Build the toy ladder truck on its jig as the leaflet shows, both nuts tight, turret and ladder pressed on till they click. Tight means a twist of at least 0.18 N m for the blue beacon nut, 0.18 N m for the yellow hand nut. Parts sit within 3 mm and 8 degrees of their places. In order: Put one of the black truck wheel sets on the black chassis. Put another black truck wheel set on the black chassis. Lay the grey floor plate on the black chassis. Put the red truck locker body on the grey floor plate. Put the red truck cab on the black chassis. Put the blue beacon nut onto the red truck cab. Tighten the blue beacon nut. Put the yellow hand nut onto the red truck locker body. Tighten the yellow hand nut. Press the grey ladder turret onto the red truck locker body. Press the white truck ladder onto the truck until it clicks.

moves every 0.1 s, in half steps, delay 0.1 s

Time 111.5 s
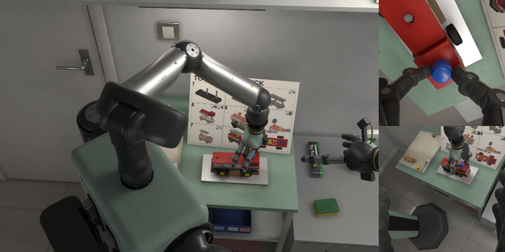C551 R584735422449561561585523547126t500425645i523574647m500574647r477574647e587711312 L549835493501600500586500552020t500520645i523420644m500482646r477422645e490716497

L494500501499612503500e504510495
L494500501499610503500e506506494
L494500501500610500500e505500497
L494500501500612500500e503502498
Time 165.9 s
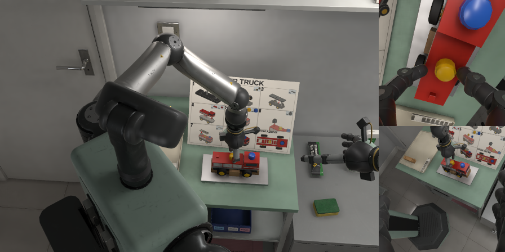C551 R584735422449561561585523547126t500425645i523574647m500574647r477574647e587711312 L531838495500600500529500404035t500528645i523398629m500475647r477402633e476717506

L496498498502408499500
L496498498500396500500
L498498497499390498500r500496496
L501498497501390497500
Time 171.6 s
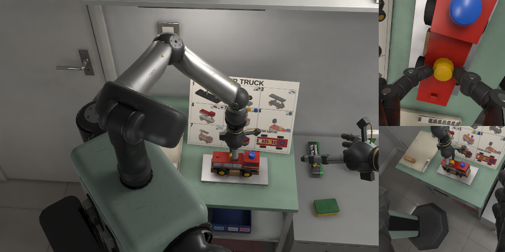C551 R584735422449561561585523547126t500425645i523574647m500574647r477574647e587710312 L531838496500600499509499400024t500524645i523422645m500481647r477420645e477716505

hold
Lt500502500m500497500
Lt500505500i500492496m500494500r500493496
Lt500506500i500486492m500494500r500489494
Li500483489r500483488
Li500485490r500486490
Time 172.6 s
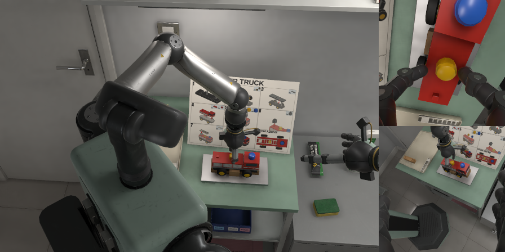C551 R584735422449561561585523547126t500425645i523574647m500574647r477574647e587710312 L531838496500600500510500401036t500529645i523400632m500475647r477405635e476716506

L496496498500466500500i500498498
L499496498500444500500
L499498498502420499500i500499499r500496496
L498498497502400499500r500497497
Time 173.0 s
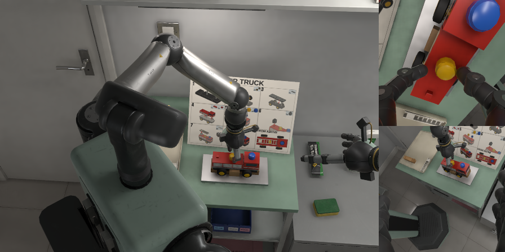C551 R584735422449561561585523547126t500425645i523574647m500574647r477574647e587710312 L531838496500600500542500409034t500527645i523398630m500475647r477400632e475719506

L496498498501390497500r500497497
L496500498501390497500r500497498
L497500495500390500500
L500498496500390500500r500496497
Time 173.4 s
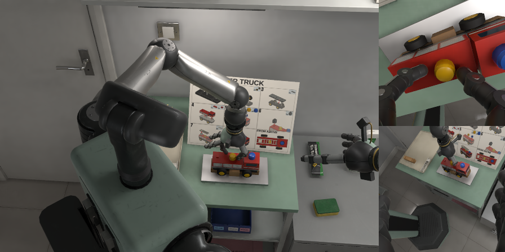C551 R584735422449561561585523547126t500425645i523574647m500574647r477574647e587710312 L531838495500600500595500469034t500527645i523397629m500475647r477400631e471725507

L501498497502392499500r500498498
L498498497502390499500e494518499
L498500497502392499500
L501498497501390497500r500498498
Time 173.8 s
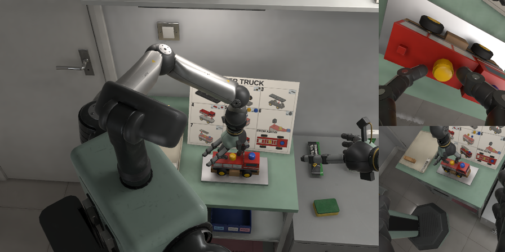C551 R584735422449561561585523547126t500425645i523574647m500574647r477574647e587710312 L531838495500600500587500549034t500527645i523397629m500475647r477399631e469729507

L499498498500390500500r500497497
L499498498500390500500
L501500497502390499500
L499500498502392499500
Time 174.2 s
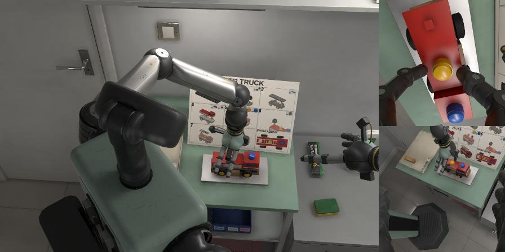C551 R584735422449561561585523547126t500425645i523574647m500574647r477574647e587710312 L531838495500600500522500598034t500527645i523397629m500475647r477400631e467734507

L499500498502404499500e504514495
L499502498500422500500
L499500498500456500500
L499500498500484500500
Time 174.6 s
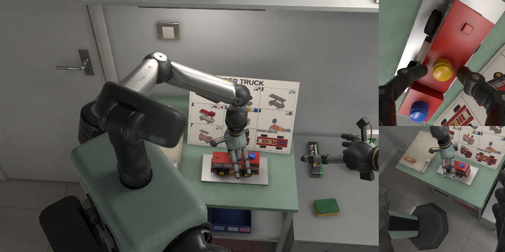C551 R584735422449561561585523547126t500425645i523574647m500574647r477574647e587710312 L531838495500600500457500590034t500527645i523397629m500475647r477400631e466737506

hold
L497498499
Lt500498500m500502500r500498498
Lt500495500m500505500
Lt500495500m500505500
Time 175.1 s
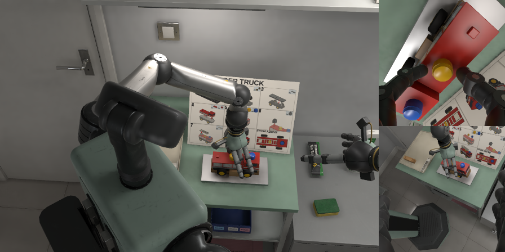C551 R584735422449561561585523547126t500425645i523574647m500574647r477574647e587710312 L531838495500600500455500589031t500526645i523397629m500476647r477400632e466737506

Lt500495500m500505500r500497497
Lt500495500m500505500
Lt500499500m500505500
Lt500497499m500503499
Lt500493497i500503503m500510496r500498499
Lt500487496i500506505m500517493r500502501
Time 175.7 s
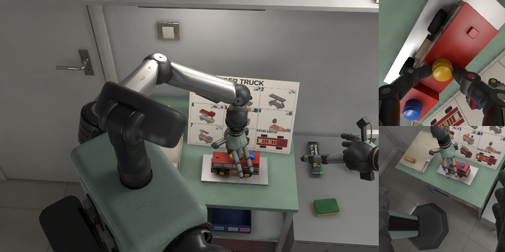C551 R584735422449561561585523547126t500425645i523574647m500574647r477574647e587710312 L531838495500600500455500589023t500522645i523397629m500481647r477401632e466737506

Lt500486495m500519492r500505504
L499498498500506500500i500506505m500519492r500506505
L499498498500534500500i500506505r500506505
L497498499500564500500i500507505r500507505
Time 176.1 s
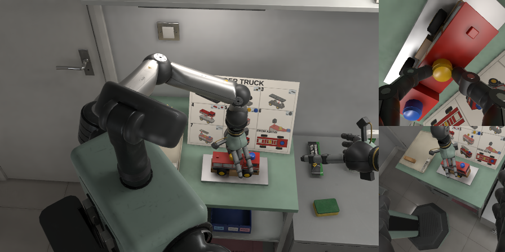C551 R584735422449561561585523547126t500425645i523574647m500574647r477574647e587710312 L531838495500600500460500592021t500521645i523404634m500482646r477405635e467737506

L497498499500588500500i500507505
L497498499500604500500i500507504
L497498499498610501500i500507504r500503502e514476500
L497498499498612501500i500506504r500504502
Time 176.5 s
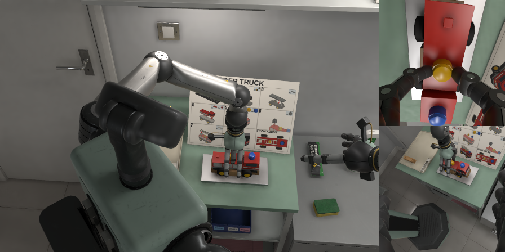C551 R584735422449561561585523547126t500425645i523574647m500574647r477574647e587710312 L531839495500600500528500596021t500521645i523412640m500482646r477411640e468733507

L498498501500610500500i500506503
L498498501500608500500
L497498502500610500500i500502501r500503502
L497498502498610501500i500503501r500504502e520474497
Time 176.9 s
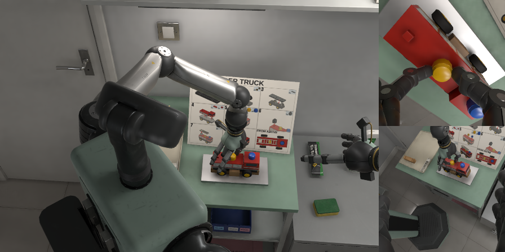C551 R584735422449561561585523547126t500425645i523574647m500574647r477574647e587710312 L531839495500600500589500545021t500521645i523419644m500482646r477415642e470729507

L498498501498612501500
L498498501500612500500
L498498501500610500500
L497498502500608500500i500501500r500502501
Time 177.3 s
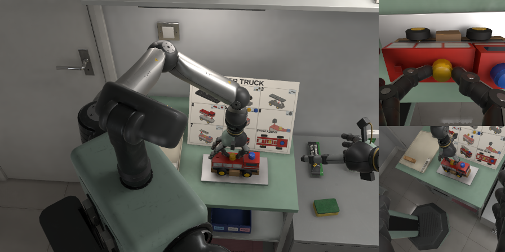C551 R584735422449561561585523547126t500425645i523574647m500574647r477574647e587711312 L531838495500600500589500454021t500521645i523421645m500482646r477419644e473723507

L497498502501610502500
L497498502501608502500
L497498502499598503500e522476491
L497498502498580501500
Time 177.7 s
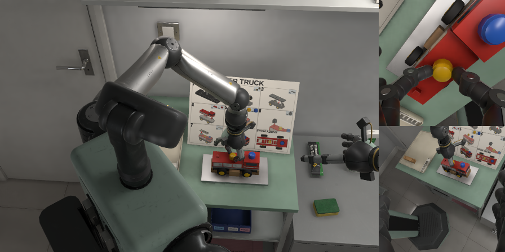C551 R584735422449561561585523547126t500425645i523574647m500574647r477574647e587711312 L532838495500600500529500404021t500521645i523422645m500482646r477421645e476718506

L497498502500546500500
hold
hold
Lt500490497m500515495
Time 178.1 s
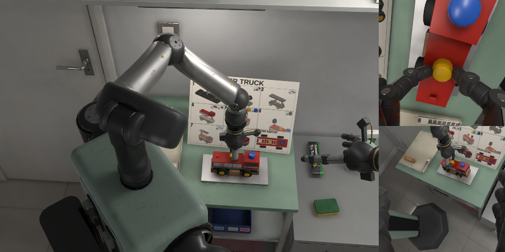C551 R584735422449561561585523547126t500425645i523574647m500574647r477574647e587711312 L532838495501600500509500400021t500521645i523422645m500482646r477421645e477716505

Lt500497499m500505499
Lt500501500m500499500
hold
L497500499500500500500t500501500
L497500499m500499500
Lt500502500i500498499m500497500r500498499
Lt500505500i500491495m500494500r500491495
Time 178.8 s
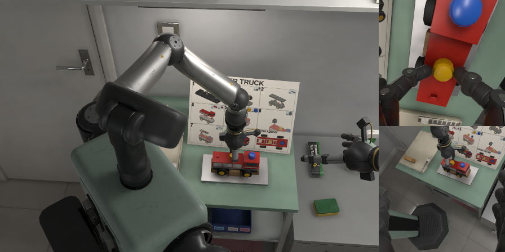C551 R584735422449561561585523547126t500425645i523574647m500574647r477574647e587711312 L531838495500600500509500400025t500523645i523422645m500480647r477421645e477716505

Lt500505500i500486493r500486492
Lt500504500i500482490r500486492
Lt500501500r500488491
L497498499500494500500i500490492r500492494
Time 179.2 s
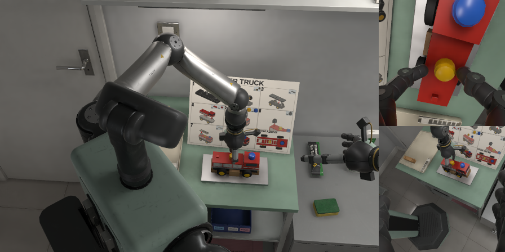C551 R584735422449561561585523547126t500425645i523574647m500574647r477574647e587711312 L531839495500600500509500400035t500528645i523406636m500475647r477406637e477716505

L499496498500484500500t500499500i500494495
L499496498500466500500
L499496498502444499500r500496496
L496498498502418499500i500497497r500496496
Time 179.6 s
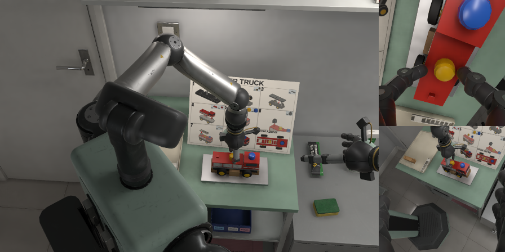C551 R584735422449561561585523547126t500425645i523574647m500574647r477574647e587711312 L531838495500600500528500404035t500528645i523400631m500475647r477401633e475718506

L498498497501402497500
L497498499501394497500
L496498498500390500500i500497497
L498498497500390500500e494522499
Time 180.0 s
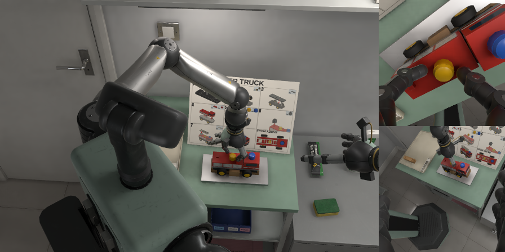C551 R584735422449561561585523547126t500425645i523574647m500574647r477574647e587711312 L531838495500600500586500449035t500528645i523400632m500475647r477402633e472723507

L500498496502390499500
L501500497502390499500
L498500497501392497500
L497498499501392497500
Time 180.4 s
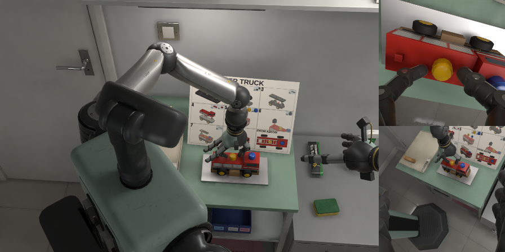C551 R584735422449561561585523547126t500425645i523574647m500574647r477574647e587710312 L531838495500600500595500530035t500528645i523400631m500475647r477402633e469729507

L497498499500392500500e498518497
L499498498500392500500
L500498496502390499500
L499500498502390499500
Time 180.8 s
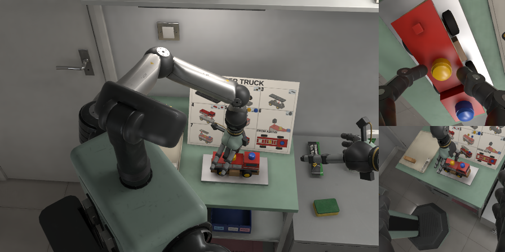C551 R584735422449561561585523547126t500425645i523574647m500574647r477574647e587710312 L531838495500600500543500590035t500528645i523400631m500475647r477402633e467733507

L499500498500394500500
L499500498499404498500
L498502497499422498500e502512496
L499502498500456500500
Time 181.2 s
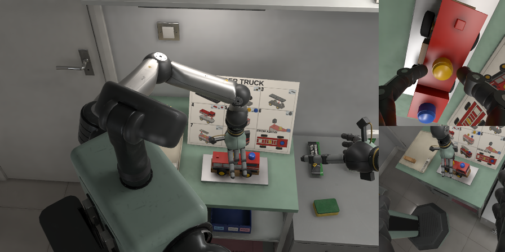C551 R584735422449561561585523547126t500425645i523574647m500574647r477574647e587710312 L531838495500600500469500595035t500528645i523400631m500475647r477402633e466737506

L499498498500484500500
hold
hold
Lt500498500i500498498m500502500
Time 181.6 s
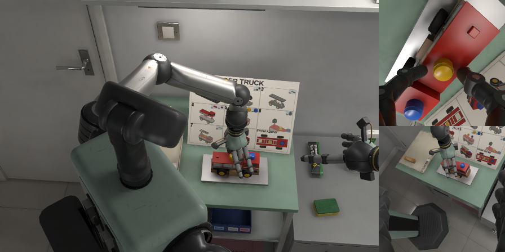C551 R584735422449561561585523547126t500425645i523574647m500574647r477574647e587710312 L532838495500600500457501590035t500527645i523400631m500475647r477402633e466737506

Lt500495500m500505500
Lt500495500
Lt500495500m500505500
Lt500495500m500505500
Lt500499500m500505500
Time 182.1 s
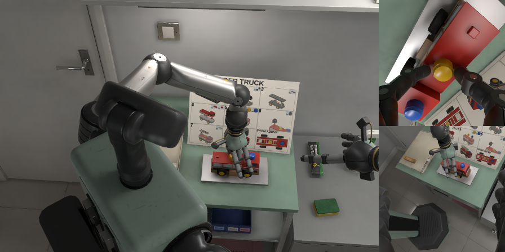C551 R584735422449561561585523547126t500425645i523574647m500574647r477574647e587710312 L531838495500600500457500590025t500523645i523400632m500480647r477402633e466737506

Lm500502500
Lt500494498i500498498m500507497r500497497
Lt500489496i500501501m500514494r500499500
Lt500485495i500504503m500519492r500503502
L497500499502506499500i500506505m500518493r500505504
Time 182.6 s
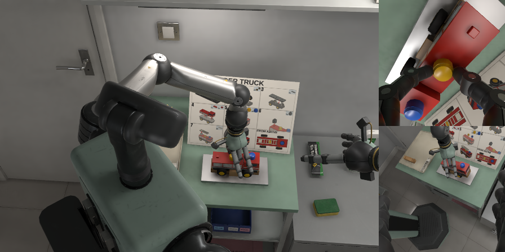C551 R584735422449561561585523547126t500425645i523574647m500574647r477574647e587710312 L531838495500600500457501590021t500522645i523402634m500482646r477402634e466737506

L497498499500532500500i500507505r500506505
L497498499500564500500i500507505r500507505
L497498499500588500500
L497498499501602502500i500505503
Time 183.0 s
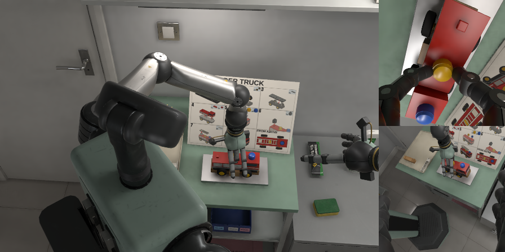C551 R584735422449561561585523547126t500425645i523574647m500574647r477574647e587710312 L531838495500600500498500600021t500521645i523410639m500482646r477410639e467735507

L497498499501608502500r500504503
L497498499498610501500i500504502r500505503e516476499
L497498499498610501500i500504502r500504502
L497498502500610500500i500504502r500500499
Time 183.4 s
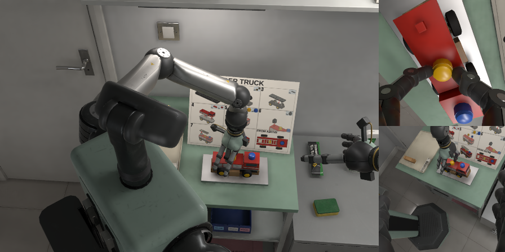C551 R584735422449561561585523547126t500425645i523574647m500574647r477574647e587710312 L531839495500600500572500569021t500521645i523415642m500482646r477415642e469730507

L497498502500610500500i500504502r500501500
L497498502500608500500i500504502r500504502
L497498502499610503500i500504502r500506503e517474497
L497498502499610503500
